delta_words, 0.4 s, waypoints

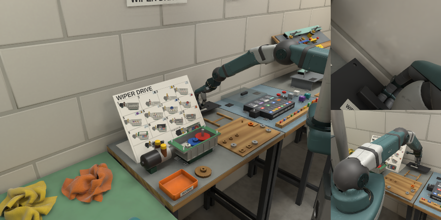R 177 567 1288, -1 100 0, -62 -1 78, 11, tips 15 34 124, 21 59 125, 4 59 126. Base. Camera 1472, -2 41 91, 100 4 0

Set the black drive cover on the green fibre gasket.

R right 83 up 80 near 81 tipaway 1 ccw 1 tipright 1 close 11t502519493i499489496m500493497 B500500500
